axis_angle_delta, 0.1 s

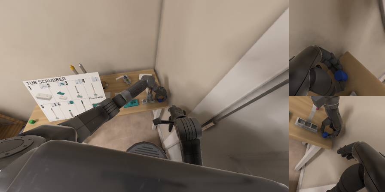R 284 -101 909, 0 0 -100, 100 0 0, 96, tips 15 -12 123, 21 106 124, 4 106 125, -13 107 122, -28 104 102. L 490 -47 783, -1 0 -100, -10 100 0, 21, tips 15 -27 124, 24 -64 126, 6 -62 125, -10 -40 67, -21 -39 60. Base. Head 9 55. Camera 65 11 1433, 56 9 -82, 16 -99 0

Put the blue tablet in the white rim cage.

left position: 0.0 0.0 0.0; gripper: 0.5; thumb: 0.1 -1.0 -0.2; index: 0.0 0.3 -0.1; middle: 0.0 0.2 -0.2; ring: 0.0 0.0 -0.2; little: 0.0 0.0 -0.2
